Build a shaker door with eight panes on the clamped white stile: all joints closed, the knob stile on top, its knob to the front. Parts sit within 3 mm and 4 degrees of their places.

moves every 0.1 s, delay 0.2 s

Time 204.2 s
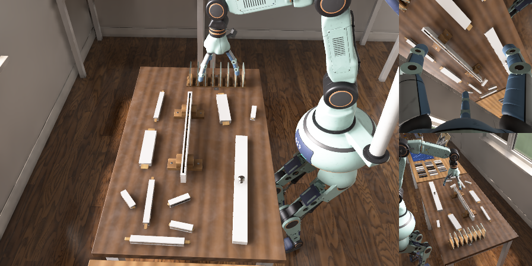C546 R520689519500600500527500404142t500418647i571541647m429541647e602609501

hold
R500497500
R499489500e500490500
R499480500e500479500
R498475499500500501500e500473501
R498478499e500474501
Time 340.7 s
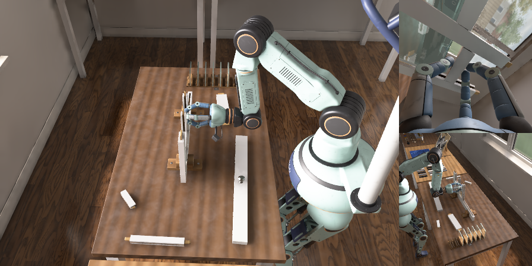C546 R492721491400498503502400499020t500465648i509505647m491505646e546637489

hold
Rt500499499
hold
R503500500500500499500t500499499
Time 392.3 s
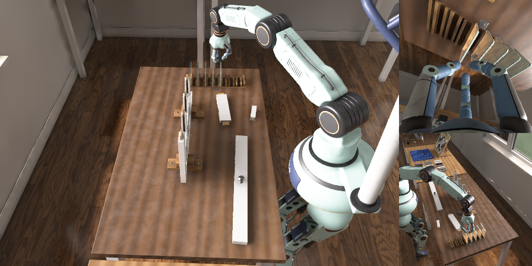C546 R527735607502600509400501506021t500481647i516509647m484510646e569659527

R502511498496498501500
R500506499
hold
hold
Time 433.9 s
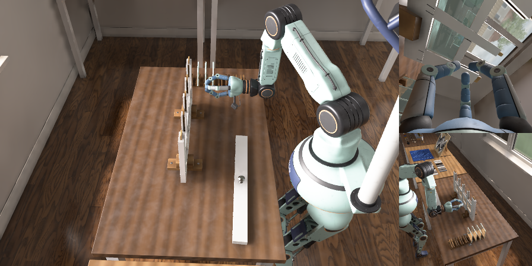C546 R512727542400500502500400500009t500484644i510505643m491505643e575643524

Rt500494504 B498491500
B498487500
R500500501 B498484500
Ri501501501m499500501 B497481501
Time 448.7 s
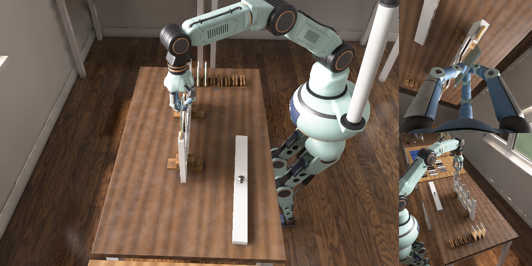C546 R489690466502600498400502501000t500491647i505505645m495505646e564628506

hold
hold
hold
R500507500
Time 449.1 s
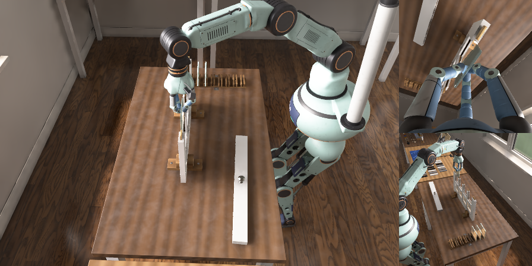C546 R489691466502600498400502501000t500491647i505505645m495505646e564628506

R500515500
R500521501
R501523501
R501524500
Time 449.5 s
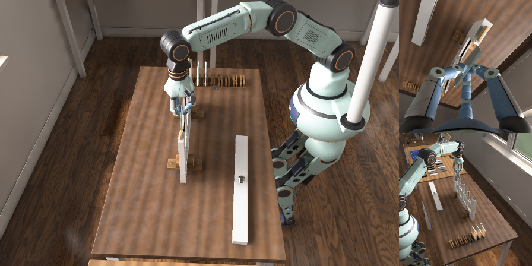C546 R489697466502600498400502501000t500491647i505505645m495505646e564629507

R500523500
R500520500
R500515500
R500511500
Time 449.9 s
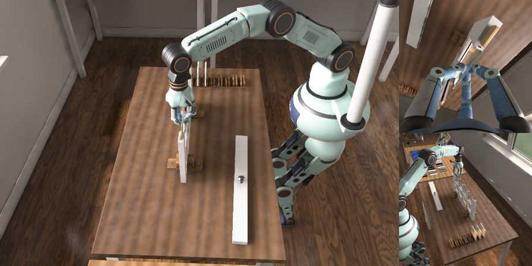C546 R489707467502600498400502501000t500491647i505505645m495505646e563630506

R500507500
R500503500
R500501500
hold
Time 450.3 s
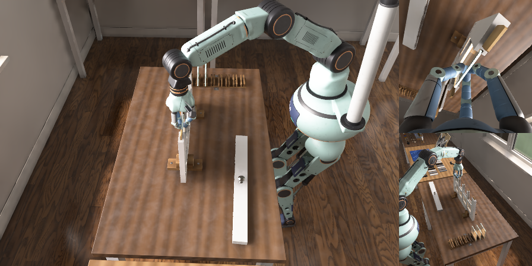C546 R489710467502600498400502501000t500491647i505505645m495505646e563631506

hold
Rt500513493i487490491m514490490
Rt500500501i499500500m501500500
Rt500498500i502501500m498501500
Rt500496500i503502500m497502500
Rt500492499i508503500m492504500
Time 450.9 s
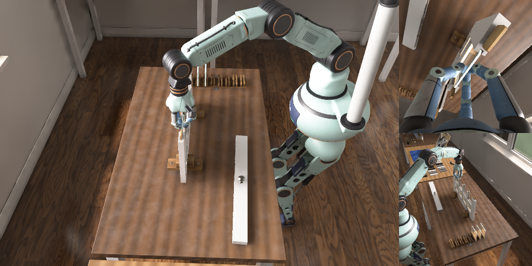C546 R489710467502600498400502501003t500489648i506506646m494506647e563631506

Rt500491499m492503500
Rt500495499i507502500m493502500
Ri504501500
Rt500501500
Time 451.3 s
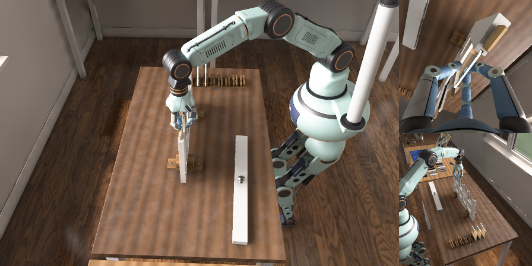C546 R489711467502600498400502501018t500481647i513509646m486510646e563631506

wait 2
Ri501500501
hold
R500499500
R500497500
R500494500
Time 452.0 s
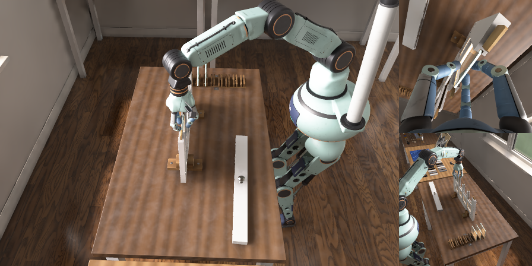C546 R489710467502600498400502501022t500481647i517510647m484510646e563631506

R500489500
R500482500
R500479501500497501500
R500480504500491502500
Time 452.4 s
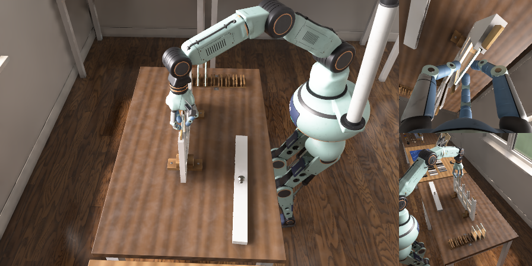C546 R489707467502600498400502501022t500481647i517510647m484510646e563630506

R499480508501484504500
R497480514503477505500
R496482521505474505500
R495486528506472505500
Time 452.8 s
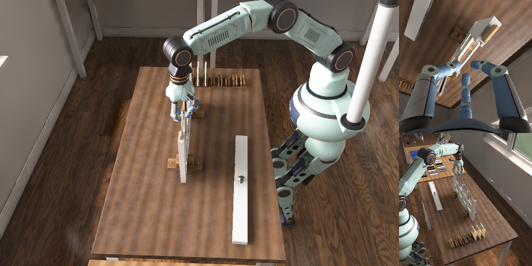C546 R488698469498600499402498483022t500481647i517510647m484510646e567625509

R494488535508471504500
R493490541510472503500
R494491545511472502500
R495491551512472501500
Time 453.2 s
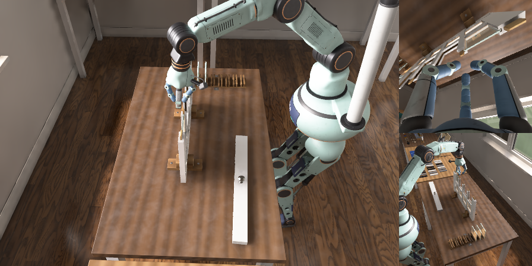C546 R486692483490599507418495443022t500481647i517510647m484510646e570618514

R497492554512475499500
R499493556511478497500
R501493557510482496500
R504491558509486496500
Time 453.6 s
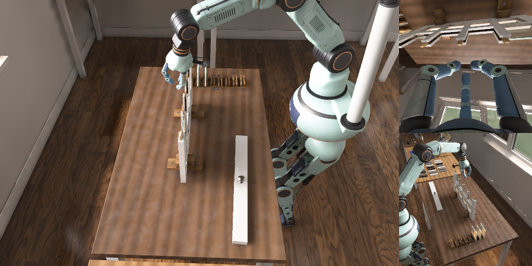C546 R483688505484597518446507416022t500481647i517510647m484510646e574613522

R506491558507491497500
R507492558505497498500
R507493557504501499500
R507495558503504499500
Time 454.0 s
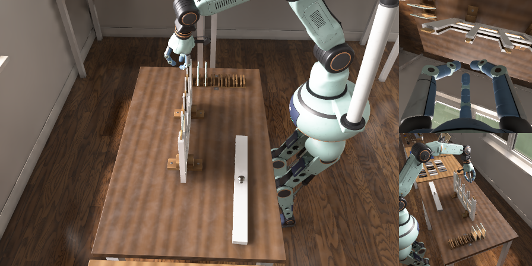C546 R485684531485595526463519409022t500481647i517510647m484510646e578608531

R508499557501508500500
R510506557499511500500
R513514554498513499500
R516524549496516499500
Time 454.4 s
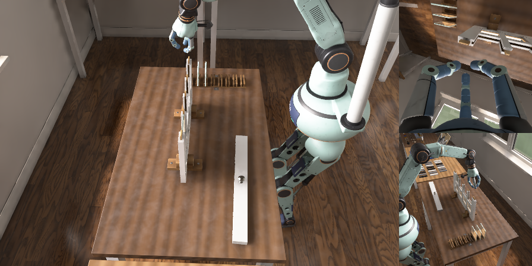C546 R488683556488595529456521413022t500481647i517510647m484510646e580606540

R518532545495519499500
R519537542494521499500
R519540540493523500500
R518542537493524501500
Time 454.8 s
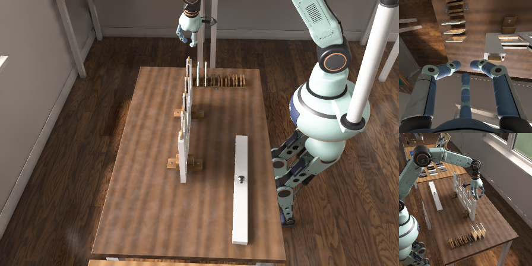C546 R495695578496597524436517425022t500481647i517510647m484510646e577609548

R518545535493525501500
R517546532493526502500
R516548529493528503500
R514548524493529503500
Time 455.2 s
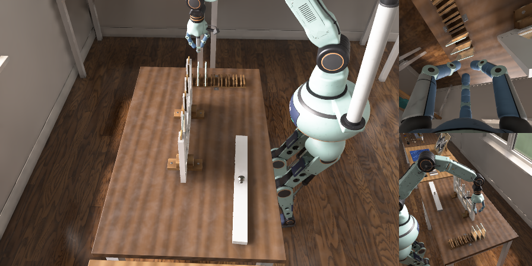C546 R504716595503599512410508457022t500481647i517510647m484510646e573615559

R511543518494526503500
R508536512495522503500
R505528507497515502500
R503521504498508501500
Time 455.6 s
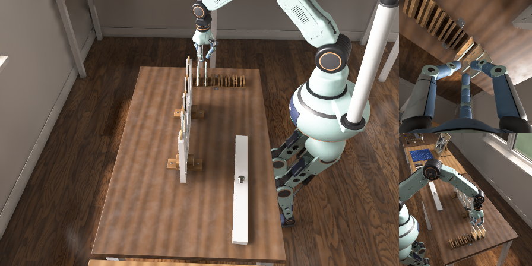C546 R508733603502600502400502491022t500481647i517510647m484510646e569622568

R501513501499503501500
R500506500
hold
hold
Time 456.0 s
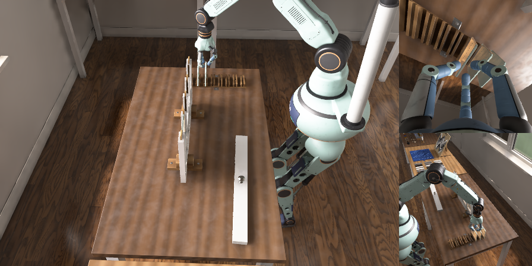C546 R509742604500600499400500503022t500481647i517510647m484510646e567625571

hold
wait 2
R501505499
R501510498
R500512498501500500500
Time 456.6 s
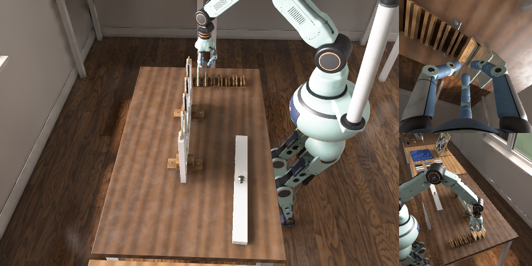C546 R509742604500600499400500502022t500481647i517510647m484510646e567626571

R500511499
R500509500
R500507500
R500504500
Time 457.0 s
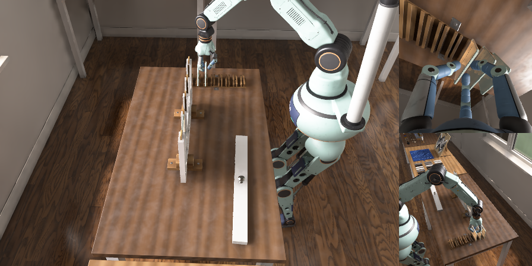C546 R509747604500600500400500502022t500481647i517510647m484510646e565628571

hold
hold
Rt500505500i495497500m503497500
hold
Rt500505500i495497499m504497500
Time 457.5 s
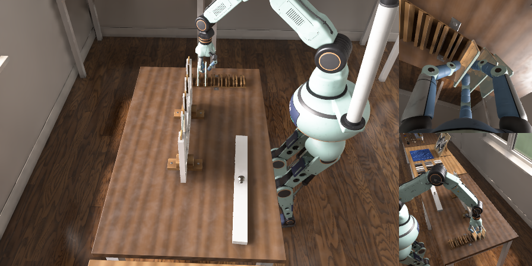C546 R509748603500600500400500502018t500483647i515509647m485509646e565628571

Rt500505500i495497499m504498500
Rt500505500i495497500m504498500
Rt500503500m504498500
Rt500499500i501500500m505497500
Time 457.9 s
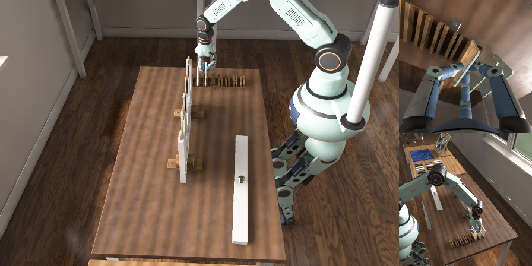C546 R509748603500600500400500502009t500488647i510506647m488507647e565628571

Rt500499499
Rm505496499
Rt500503499i498498499m502498499
Rt500512495i487492493m512493492
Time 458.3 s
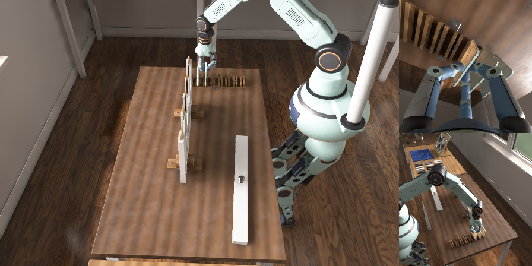C546 R509748604500600500400500502008t500486647i511506647m493505647e565628571

Rt500520489i477487484m521487483
Rt500524485i473484478m527483476
Ri476485480m525483478
hold
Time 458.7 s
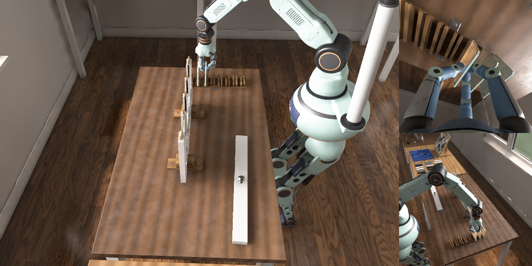C546 R509748603500600500400500502000t500489646i506504645m495504645e565628571

Ri476485480
Rm524484479
R500498500
R500490500
R500480500
R500474499
R500468496499500499500
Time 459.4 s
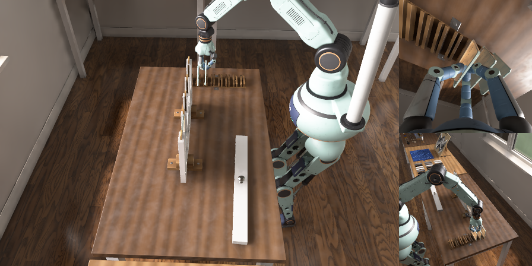C546 R509742603500600500400500502000t500489646i506505645m495504645e567626570

R500463489498500497500
R499458482498500496500
R498455473497499495500
R498455465496498494500
